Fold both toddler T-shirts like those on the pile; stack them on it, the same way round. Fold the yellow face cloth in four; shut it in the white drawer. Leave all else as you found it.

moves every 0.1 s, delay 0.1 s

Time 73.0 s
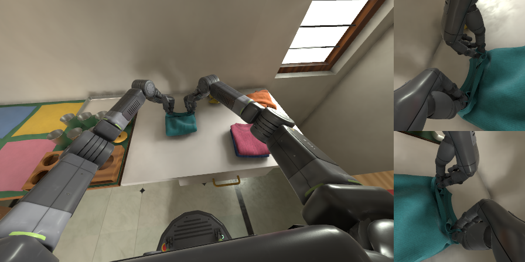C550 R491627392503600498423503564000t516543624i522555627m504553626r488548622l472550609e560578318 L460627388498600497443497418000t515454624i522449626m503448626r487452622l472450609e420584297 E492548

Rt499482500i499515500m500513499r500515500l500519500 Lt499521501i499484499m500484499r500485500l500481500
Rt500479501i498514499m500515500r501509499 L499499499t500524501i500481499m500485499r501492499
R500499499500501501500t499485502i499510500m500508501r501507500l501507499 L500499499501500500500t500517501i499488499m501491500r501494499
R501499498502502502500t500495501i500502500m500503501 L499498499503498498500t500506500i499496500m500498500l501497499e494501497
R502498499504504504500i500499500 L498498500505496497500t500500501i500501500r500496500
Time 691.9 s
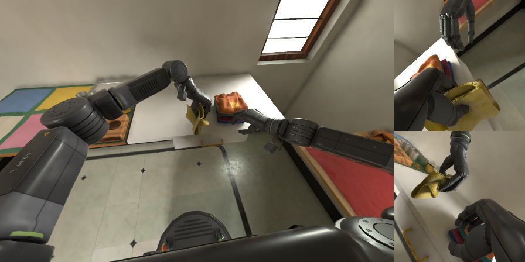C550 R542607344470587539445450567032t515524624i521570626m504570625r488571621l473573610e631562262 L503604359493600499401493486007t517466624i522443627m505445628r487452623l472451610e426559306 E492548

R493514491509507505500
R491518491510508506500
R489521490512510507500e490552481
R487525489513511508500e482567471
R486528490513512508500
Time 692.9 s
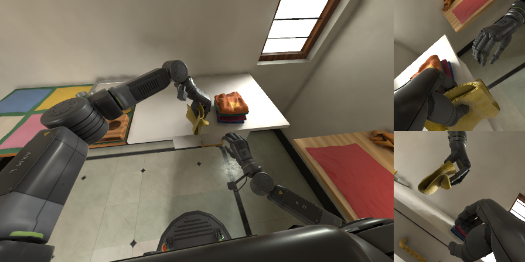C550 R532631339474556579483417553032t515524624i521570626m504570625r488571621l473573610e603616235 L503603359493600499401493486007t517466624i522443627m505445628r487452623l472451610e426559306 E492548

R471540511515511503500
R471537513514509503500
R475530511511507502500
R484519507507504501500
R492509503
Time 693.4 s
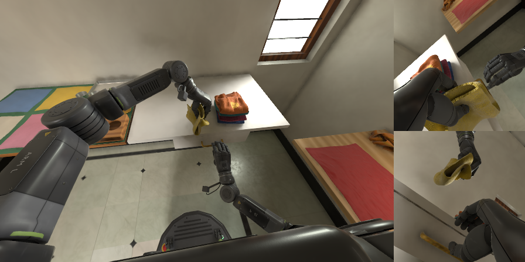C550 R520649344485536592495407535032t515524624i521570626m504570625r488571621l473573610e582629243 L503604359493600499401493486007t517466624i522443627m505445628r487452623l472451610e427559306 E492548

R498502500501501500500
hold
R500499499
hold
Rt515505501i501510501m500505502r500501500
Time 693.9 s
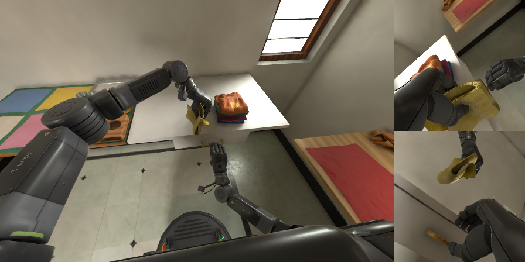C550 R519650345487534593495406534032t515524624i521570626m504570625r488571621l473573610e581629243 L503604359493600499401493486007t517466624i522443627m505445628r487452623l472451610e427559306 E492548

Rt540525492i502535497m500523504r499513502l498504499
Rt551545477i505560482m500556496r497539499l495515498
Rt538560461i505559474m500569482r496557488l490534489
Rt503562454m501556476r496553480l490542480
Rt490541468i502517485m501525484r498532482
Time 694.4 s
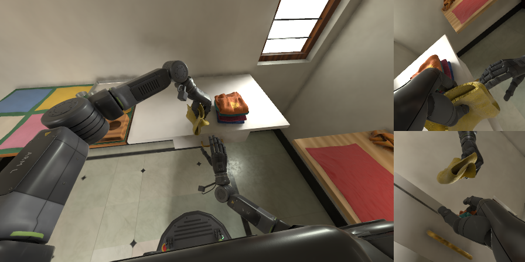C550 R519650345487534593495406534041t572584588i526637604m504641614r484626613l464604601e581629243 L503604359493600499401493486007t517466624i522443627m505445628r487452623l472451610e427559306 E492548

Rt488518487i500502497m501511490r499516488
Rt493503499i499492505m500501499r500507494l499506493
Rt500498502i498471513m500483510r501494504l500500499
Rt502497503i497452507m500455514r502468513l502484509
Rt506494504i498453499m500444505r503447508l505464510
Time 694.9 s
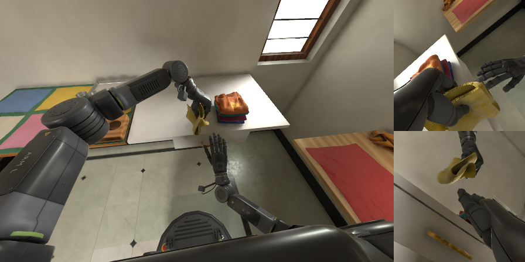C550 R519650345487534593495406534005t559601576i524612614m505630617r484631609l461617590e581629243 L503604359493600499401493486007t517466624i522443627m505445628r487452623l472451610e427559306 E492548

Rt505495504i499468491m500455494r503450498l506457502
Rm500477492r502470493l505466494
Rt502498500m500491496l503482493
Rt501499500r500495498
R500499500r500497498
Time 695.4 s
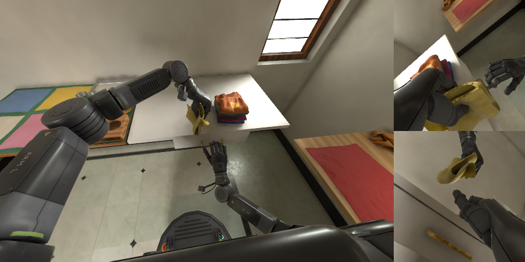C550 R519650345487534593495406534000t564596579i523580605m505585611r487580607l468570591e581629243 L503604359493600499401493486007t517466624i522443627m505445628r487452623l472451610e427559306 E492548

R499501503500499500500
R499503506500497500500
R498505510500495500500
R498508512500493500500
R498509513500493500500
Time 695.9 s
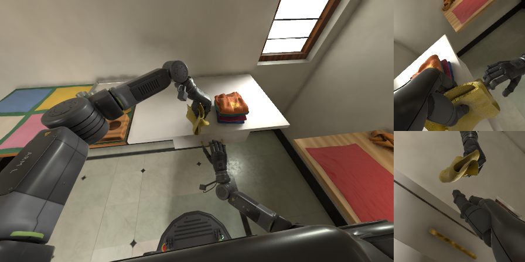C550 R518653349481534592493406533000t564595580i523580605m505584611r487578606l469569591e582628248 L503604359493600499401493486007t517466624i522443627m505445628r487452623l472451610e427559306 E492548

R498510513500493500500
R498510513500493500500
R499511512500493500500
R499512511500494499500
R498513510499496499500
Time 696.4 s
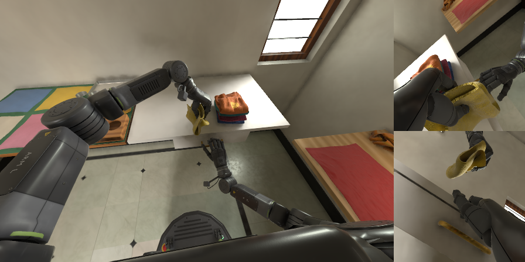C550 R517659355470534589489406532000t564595580i523580605m505584611r487578606l469569591e583627258 L503604359493600499401493486007t517466624i522443627m505445628r487452623l472451610e427559306 E492548

R498513508499497500500
R499514504
R499515501500499500500
R499516500
R500515498l500497500
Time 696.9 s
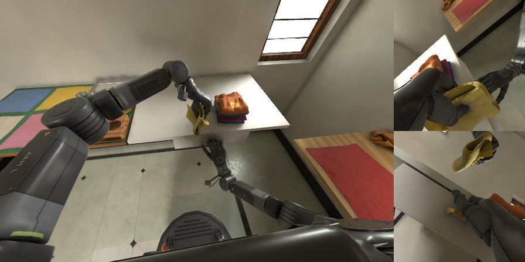C550 R516666358467534588488406532000t564595580i523580605m505584611r487578606l468571591e579627263 L503604359493600499401493486007t517466624i522443627m505445628r487452623l472451610e427559306 E492548

R500511497l500497499
R500506497l500496499
hold
hold
R501504492l500494500
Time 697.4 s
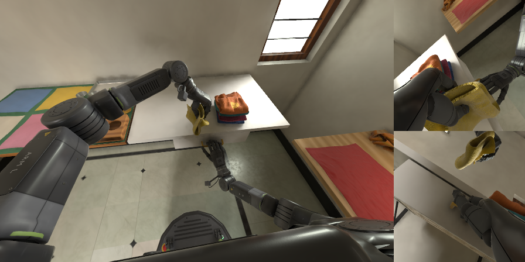C550 R516668359467535588487406532000t564595580i523580605m505584611r487578606l468571591e577627265 L503604359493600499401493486007t517466624i522443627m505445628r487452623l472451610e427559306 E492548

R502503487
R503503480l501493499
R504503473
R504503468l501492498e506504477
R504503468e505504477
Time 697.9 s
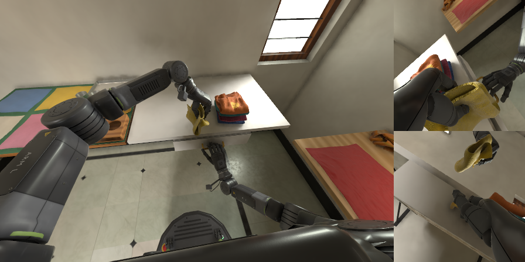C550 R517668351467536587486407533000t564595580i523580605m505584611r487578606l468569591e582627258 L503604359493600499401493486007t517466624i522443627m505445628r487452623l472451610e427559306 E492548

R504502472l501494499e504503481
R504503474e505501483
R504503474
R504503473m500501500
R504503473
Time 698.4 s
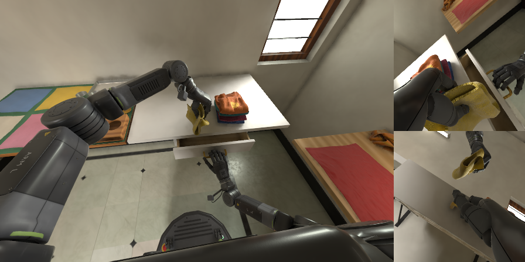C550 R519668339467535588486406532000t564595580i523580605m505584611r487578606l468568591e586627250 L503604359493600499401493486007t517466624i522443627m505445628r487452623l472451610e427559306 E492548

R504503473
R504503473l500496499
R504503473
R504503473
R504503473
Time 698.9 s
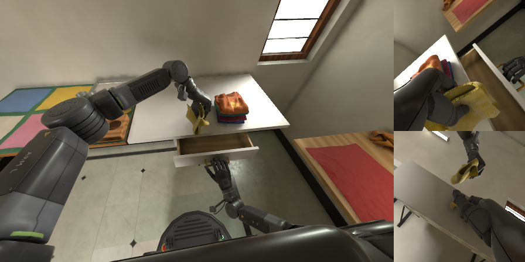C550 R521668327467535588486406532000t564595580i523580605m505584611r487578606l468568591e590625244 L503604359493600499401493486007t517466624i522443627m505445628r487452623l472451610e427559306 E492548

R504503473
R504503474l500497499
R504503478
R503503484
R502502490l500496500
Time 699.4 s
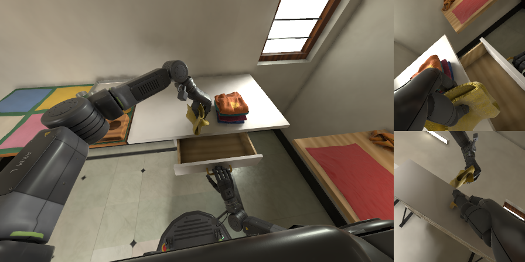C550 R522668317467535588486406532000t564595580i523580605m505584611r487578606l469569591e593624238 L503603359493600499401493486007t517466624i522443627m505445628r487452623l472451610e427559306 E492548

hold
hold
hold
R501502496 L500500495
R501502494m499501500 L500501488
R501502491 L499502481
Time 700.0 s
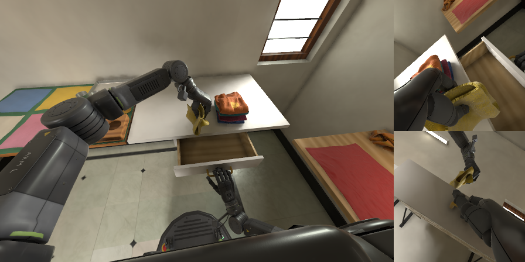C550 R522668316468535588486406532000t564595580i523580605m505584611r487578606l469569591e593623237 L503604358493600499401493486007t517466624i522443627m505445628r487452623l472451610e425559306 E492548

R502501489e498500491 L500503476
R502501488 L500503474
R502500487 L500503473
R501500490l499497499 L500502478500499500500
R501501492 L500502484
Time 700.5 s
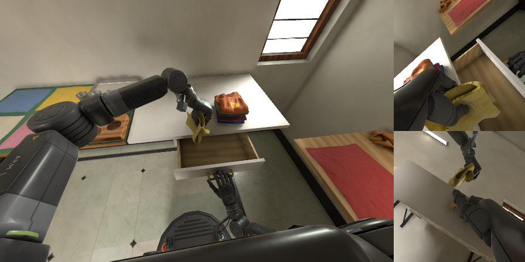C550 R523668312467535588487406532000t564595580i523580605m504584611r487578606l469568591e594623234 L503606347493600499401493486007t517466624i522442627m505445628r487452623l472451610e417561304 E492548

R501501495m501500500 L500501491
L499500497499500500500
hold
hold
hold
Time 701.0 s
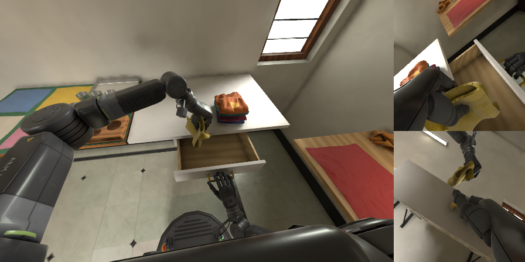C550 R523668310467535588487406532000t564595580i523580605m505585611r487578606l468568591e594623234 L503606344493600499401493486007t517466624i522443627m505445628r487452623l472451610e417561303 E492548

Rl500498500
Rm500499501
L500500501
hold
Rm499499500l500498499
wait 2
Rl500498500 L500499499
R501501497 L499502496
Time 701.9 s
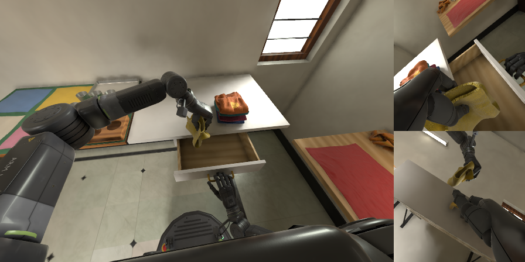C550 R523668310467535588487406532000t564595580i523580605m505583611r487578606l468568591e594623234 L503606344493600499401493486007t517466624i522443627m505445628r487452623l472451610e417561304 E492548

R501500495m500501500 L499506492
R501500492 L498511487
R502500490 L498514484e490504496
R502500489 L497515482
R502500489 L496515483
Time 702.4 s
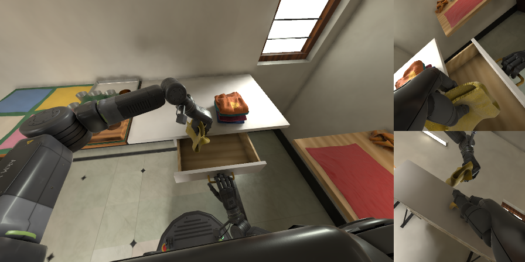C550 R523667308467535588487406532000t564595580i523580605m505584611r487578606l468569591e595622232 L503611338493600499401493486007t517466624i522443627m505445628r487452623l472451610e413563302 E492548

R501500491 L497512485
R501500493 L498509489
L499505494
Rm500501499
hold
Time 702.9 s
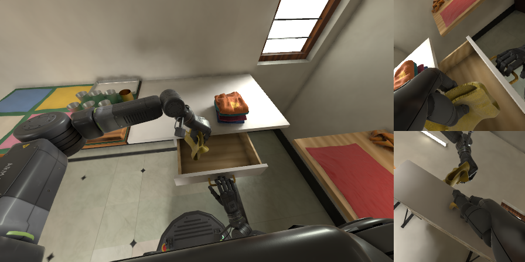C550 R524667305467535588487406532000t564595580i523580605m505584611r487578606l468568591e595622231 L502616333493600499401493486007t517466624i522443627m505445628r487452623l472451610e411565301 E492548

Rl499499499 L500499500
hold
Rm500499501
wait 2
L501503500
Rl500498500 L502509501
L503516502500500501500
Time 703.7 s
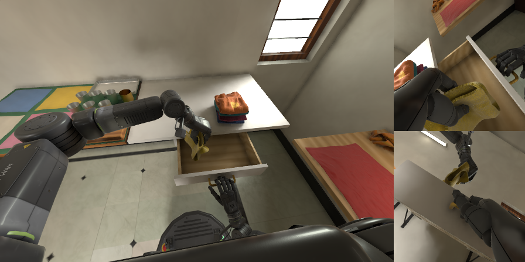C550 R524667305467535588487406532000t564595580i523580605m505584611r487578606l468569591e595622231 L502618333493600499401493486007t517466624i522443627m505445628r487452623l472451610e411566301 E492548

L504519502
L505522502500500502500
L505522502
L504522502
L503522501500500501500
